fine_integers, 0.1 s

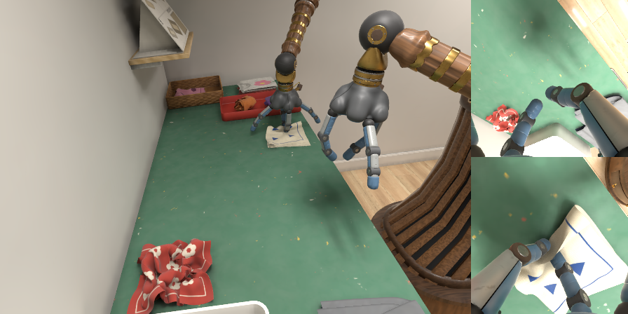R 637 -268 20, 1 -8 -100, -1 100 -8, 3, tips 0 -11 182, 140 0 161, 0 11 179, -140 0 160. L 599 293 218, 17 0 -98, -98 -2 -17, 15, tips 0 5 176, 139 0 161, 0 -29 179, -140 0 160. Base. Camera 869 934 644, 0 -85 -52, -99 7 -10
63669,-26766,2022,-226,31313,-1307,293,0,-1144,18229,14014,-5,16054,29,1109,17901,-14000,12,16049,59897,29326,21782,-21505,21106,-1886,1484,0,528,17592,13946,21,16081,27,-2916,17903,-14041,-8,16035,0,0,0

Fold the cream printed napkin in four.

63613,-26559,1847,-242,31321,-1238,0,0,237,17421,13919,-6,16052,26,503,17551,-13984,12,16003,59900,29355,21769,-21511,21109,-1890,1456,0,525,17564,14005,21,16028,26,-2944,17915,-13986,-8,16003,-2,-8,-5
